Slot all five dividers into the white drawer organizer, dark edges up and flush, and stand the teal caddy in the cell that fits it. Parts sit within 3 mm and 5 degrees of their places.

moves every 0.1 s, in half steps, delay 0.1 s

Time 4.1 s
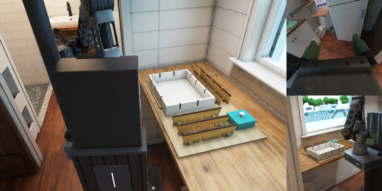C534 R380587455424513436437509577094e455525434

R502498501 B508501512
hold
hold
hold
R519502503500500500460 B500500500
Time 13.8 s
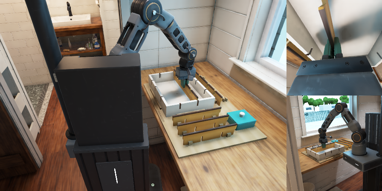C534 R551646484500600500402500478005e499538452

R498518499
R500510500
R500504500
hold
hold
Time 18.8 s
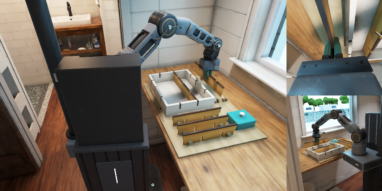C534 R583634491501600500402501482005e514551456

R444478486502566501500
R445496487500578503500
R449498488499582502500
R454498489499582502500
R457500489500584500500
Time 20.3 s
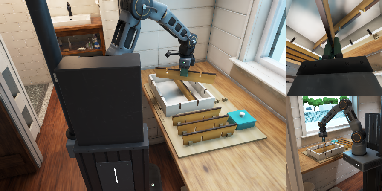C534 R548627483500600501539499592005e488531445

R454500489500582500500
R449502488499580502500
R445504487499574502500
R445508487500564500500
R454516489500542500500
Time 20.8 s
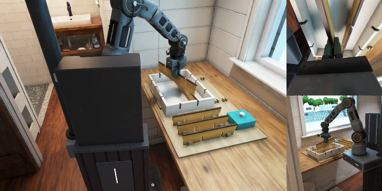C534 R535628480500600500591500542005e480527441

R467520493500522500500
R484514497
R496504499
hold
hold
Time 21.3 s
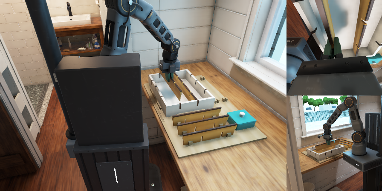C534 R528631478501600500597499522005e476526440

R500512500497500500500
R499524502494500500500
R499530502494500498500
R500530500497500497500
R498526499
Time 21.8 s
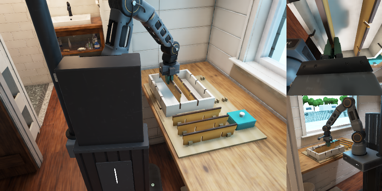C534 R528636479501600497597499522005e479527442

R500522500
R500516500
R500510500
R500506503
R499506504502500501500
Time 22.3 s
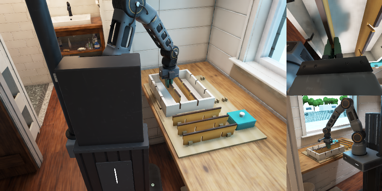C534 R528641478501600497597499522005e482529445

R500506503504500501500
R500506500
R500508500503500500500
R500510500504500501500
R501518498
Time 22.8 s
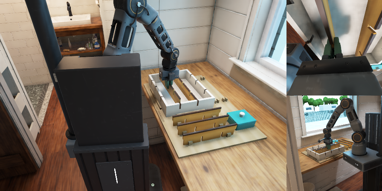C534 R528643479501600500597499522005e483529445

R500524497
R500526497
R498522499
R500516500
R500512500
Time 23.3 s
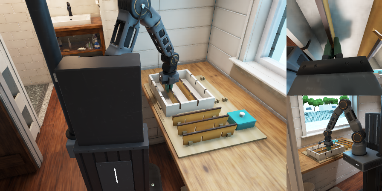C534 R528649479500600501598500522005e487531448

hold
R500504500500500500500
hold
hold
R500502500500500500521
hold
hold
hold
R500500500
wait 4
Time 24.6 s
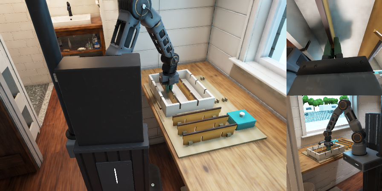C534 R528649479500600500598500522007e488531448

hold
hold
hold
R500482500500500500503
R501460498
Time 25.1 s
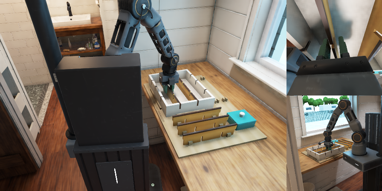C534 R528649479500600500598500522026e488531448

R503432490500504500500
R511418475500510500500
R524434444500524500500
R535464416500536500500
R541488403499544502500
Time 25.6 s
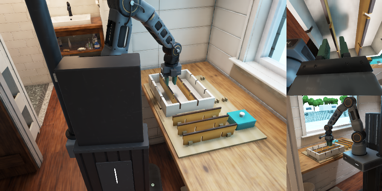C534 R530634473501600501599499514029e478527439

R541498403499550502500
R538500406500556500500
R538502409500560500500
R537502411497560500500
R537502411497560500500
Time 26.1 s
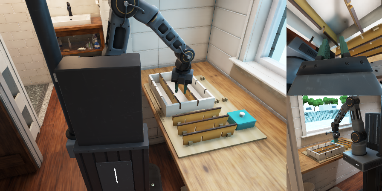C534 R540632448500600501595500468029e479526432

R537502411498562499500
R537502411500562500500
R537502411499560502500
R538502409497558500500
R539502405497556500500
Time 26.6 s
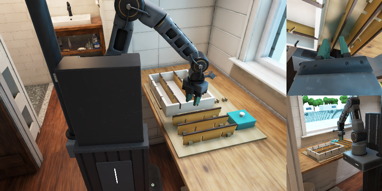C534 R550632425500600501564501423029e485528427

R541504403497552500500
R541508403500542500500
R538512409500532500500
R526524433498522499500
R515530460497512500500
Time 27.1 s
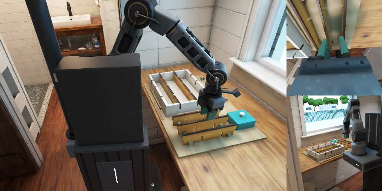C534 R560633400500600501527501404029e495532419

R506522484
R502510494
hold
hold
R502516501
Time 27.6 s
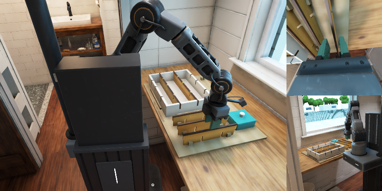C534 R562637395500600500522500402029e499535416

R502532501
R500550500
R501556498500500500470
R500552500
R500538500
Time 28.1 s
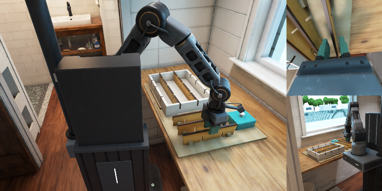C534 R562646395500600500522500402029e504538414

R499520502
hold
hold
hold
hold
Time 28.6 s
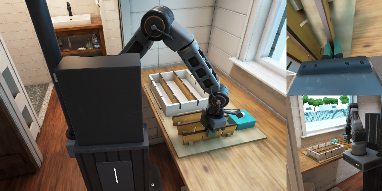C534 R562652395500600500522500402006e507541413

R500482500
R500462500
R500436500
R500418503
R496410520500494500500
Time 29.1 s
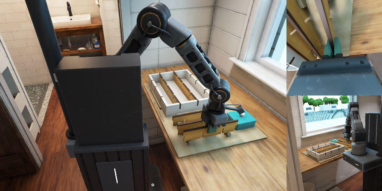C534 R562644395500600500522500402006e503537415

R489418543500486500500
R484446568500472500500
R481478584500458500500
R481496589500446500500
R481500587502440501500
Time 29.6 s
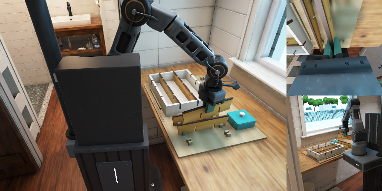C534 R559628408500600499540499408006e491530422

R481500578502436501500
R482500574500434500500
R483500572500432500500
R484500571502432501500
R485500566502430501500
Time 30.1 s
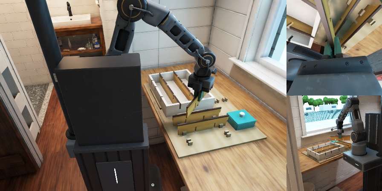C534 R554627429500600499584499446006e486528429

R485500566501428498500
R485500566501428498500
R485500564500428500500
R485500564502428501500
R485500564502428501500
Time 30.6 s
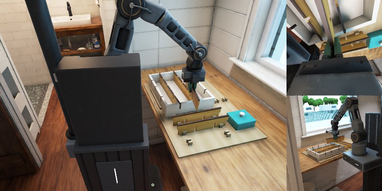C534 R550628446501600499600499509006e484527433

R485500564500428500500
R485500564500430500500
R485500564500430500500
R485500566500430500500
R486498569502430501500
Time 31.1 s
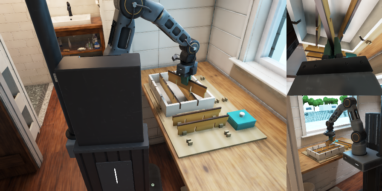C534 R546628463501600499573500568006e483528437

R483500569502432501500
R483500572500434500500
R483500575500436500500
R482500579500438500500
R479500582502442501500
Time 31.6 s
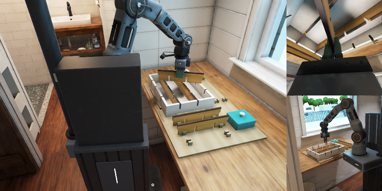C534 R542628482501600499520501598006e485529444

R480504585502452501500
R481510581500462500500
R486518562500476500500
R492520538
R497514516503498500500
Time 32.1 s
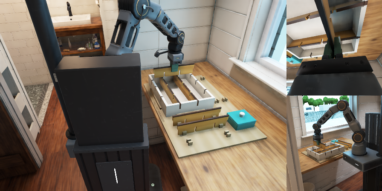C534 R537630503501600499479501598006e487533454

hold
hold
hold
R498510499499500504500
R497522497498500509500
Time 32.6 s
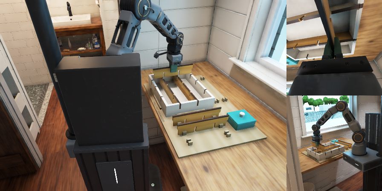C534 R537632505501600500478500598006e488534455

R498530499498500509500
R500530500498500506500
R500526500
R500522500
R498516499501500498500
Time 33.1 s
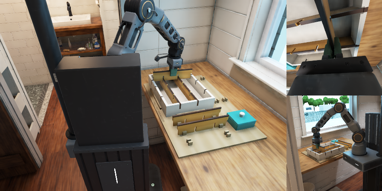C534 R537638505495600498478500598006e492537459

R500510500
R502508501500500497500
R504506501501500496500
R503506500501500496500
R503506500501500496500
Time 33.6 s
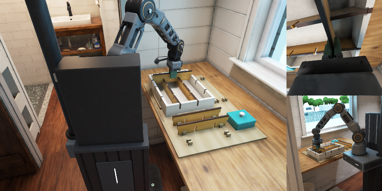C534 R537642505497600499478500598006e492538460

R502508501501500496500
R502512501501500496500
R500520500
R500526500
R498526499
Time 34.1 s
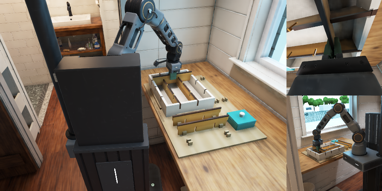C534 R537645505501600500478500598006e492538460

R498522499
R500516500
R500512500
hold
hold
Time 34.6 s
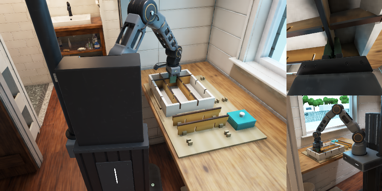C534 R536650505501600500478500598006e494540462

R500502500500500500520
R500500500
hold
hold
hold
hold
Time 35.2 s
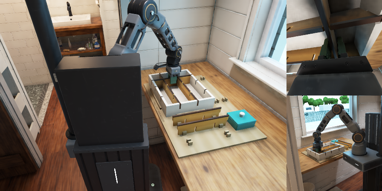C534 R536650505501600500478500598025e494540462

hold
hold
R500482500500500500504
R501460498500502500500
R501434493500506500500
R504420483500514500500
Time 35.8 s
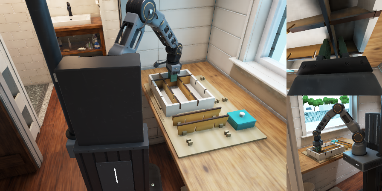C534 R537644505501600500479500598026e493538461

R511432454500530500500
R517458428500546500500
R519482416500558500500
R519494419499566502500
R518500423499570502500
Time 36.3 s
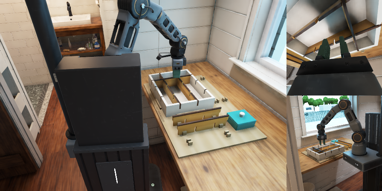C534 R540632489501600500516499599030e486531449

R517502428500572500500
R514502431500574500500
R515500434500574500500
R515500436500574500500
R515500436500576500500
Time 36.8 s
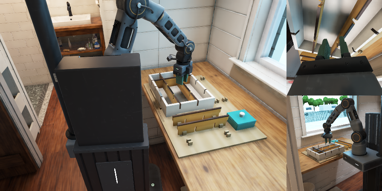C534 R544632471501600501574499567030e485529441

R515500436497576500500
R515500439497576500500
R515500439500576500500
R514500438500576500500
R514500438500576500500
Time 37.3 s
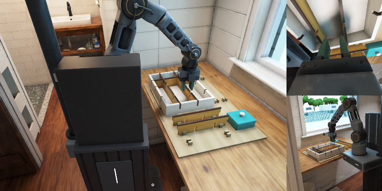C534 R548632454500600500600500503030e485528436

R515500436500576500500
R516500435500576500500
R516500435497574500500
R516500432497572500500
R517500428500572500500
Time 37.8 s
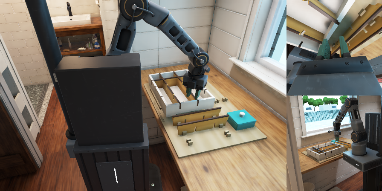C534 R552632437500600500579500438030e487528431

R518500423500568500500
R518502421500564500500
R518506418498556499500
R518512421498546499500
R515520442499528502500
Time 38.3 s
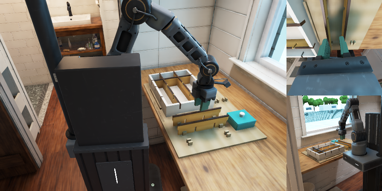C534 R557633416501600500532500405030e490530425

R509528468499514502500
R503520487
hold
hold
hold
hold
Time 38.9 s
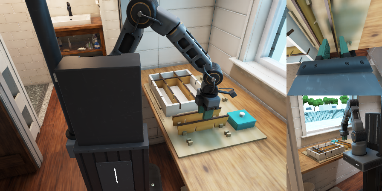C534 R558637409500600500522500402030e495532422

hold
R500516500
R502534501
R502550501
R500558500500502500470
R500552500
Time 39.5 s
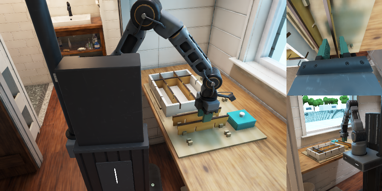C534 R559643410500600500522500402030e499534421

R500538500
R500518500
R500506500
hold
hold
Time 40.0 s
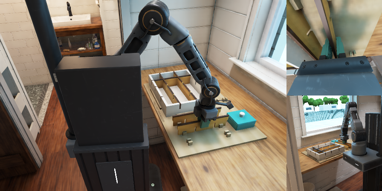C534 R559652409500600500521500402011e505538420

hold
hold
hold
R500482500
R500460500
R500434500
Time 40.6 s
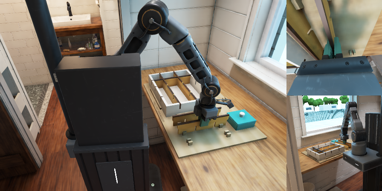C534 R559649409500600500521500402006e504537420

R499418504500498500500
R496410520500490500500
R491418542500478500500
R486448562500460500500
R484480571500442500500
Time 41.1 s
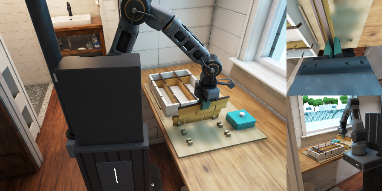C534 R557629415501600499532499405006e490530424

R484496571502432501500
R485500566502426501500
R486500559500424500500
R486502556500422500500
R487500555500422500500
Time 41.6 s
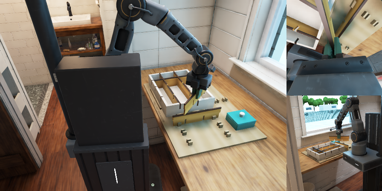C534 R553627433501600499583499444006e485528429

R489500553500420500500
R488500551502420501500
R487500549502420501500
R488500548500420500500
R490500549500420500500
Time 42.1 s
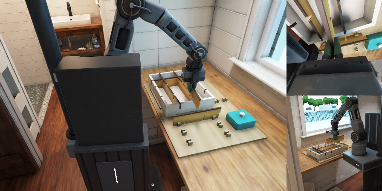C534 R550627447500600500599500515006e483527433

R488500551500420500500
R488500551500420500500
R488498551500422500500
R487498552502422501500
R487500555502422501500
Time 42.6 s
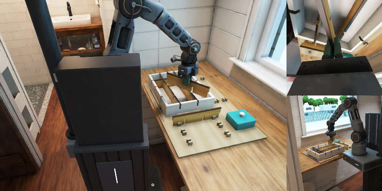C534 R547627460501600499564500577006e483528436

R487500558500422500500
R486500562500424500500
R484500565500428500500
R484504568500438500500
R486510569500448500500
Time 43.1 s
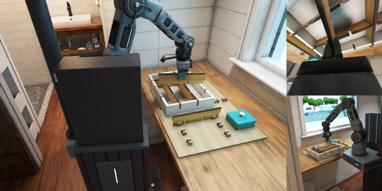C534 R543628476501600499500501600006e484528441

R487518555502466501500
R493520536502482501500
R497514516
hold
hold
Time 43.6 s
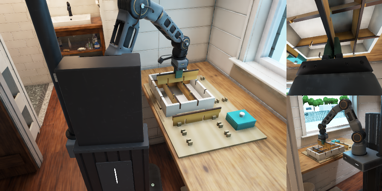C534 R541631487500600500478500597006e487531447

hold
R497510500499500504500
R497522500498500509500
R498530499499500507500
R500530500499500504500
R498526499
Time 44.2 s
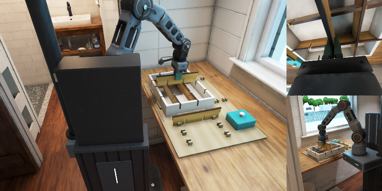C534 R541635487496600499478500598006e489532449

R500522500
R500516500
R500512500501502498500
R502508501
R504506501501500496500
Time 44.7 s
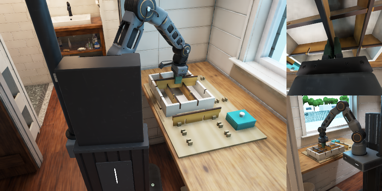C534 R541641487496600499478500598006e492534451

R503506500
R500506500501500496500
R500506500501500496500
R498510499501500496500
R498518499
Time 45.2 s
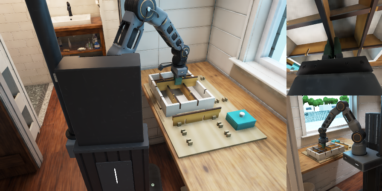C534 R541642487499600500478500598006e492534451

R497524500
R500526500
R498524499
R500518500
R500510500
